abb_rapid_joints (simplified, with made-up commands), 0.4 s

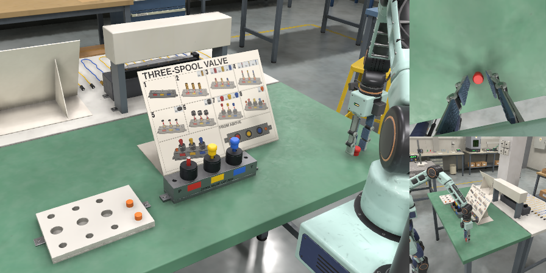R joints 40 54 -8 86 10 41 -53, 426 -402 32, 1 0 -100, 0 -100 0, 44. Torso joints 445. Base. Camera -267 583 695, 74 -46 -50, -52 -86 2
MoveAbsJ [40.2,53.8,-8.1,85.9,10.4,40.8,-52.7], v10, fine, tool0;
g_MoveTo 44.0;
Set_torso [445.0];
Set_base [0.0,0.0,0.0];

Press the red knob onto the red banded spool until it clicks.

MoveAbsJ [40.1,54.1,-8.0,85.7,10.4,40.8,-52.6], v10, fine, tool0;
g_MoveTo 4.0;
Set_base [0.1,0.1,0.0];
